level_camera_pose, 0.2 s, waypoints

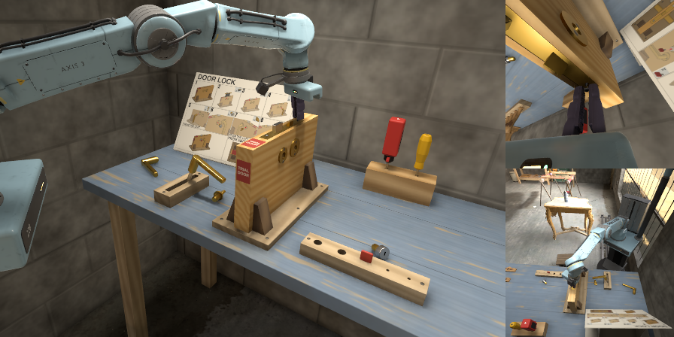R 129 242 875, 15 99 8, -51 1 86, 8. Base. Camera 486, 2 42 91, 100 -5 0
R532560469515599508449501586008 B500500500

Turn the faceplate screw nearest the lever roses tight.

R533560469515598509490493599000
